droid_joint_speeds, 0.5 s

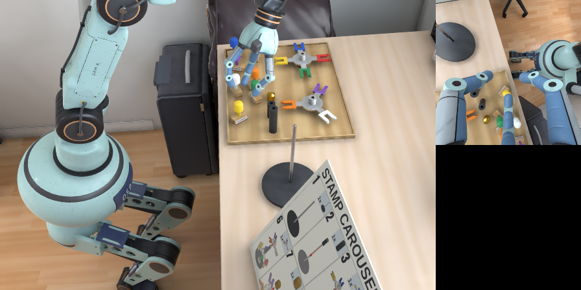R joints -25 11 79 -21 105 -124, 410 83 931, -29 -42 -86, -85 53 3, 50, tips 0 -39 147, 26 15 147, -26 15 147. Torso joints 10. Base. Camera 573 -740 1644, -19 64 -74, 98 21 -7

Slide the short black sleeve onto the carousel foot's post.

[0.18, 0.04, -0.08, 0.46, -0.17, 0.41, 0.82, 0.000, 0.023, -0.005, -0.024, -0.014, -0.009, 0.024, -0.014, -0.009, 0.000, 0.000, 0.000, 0.000]
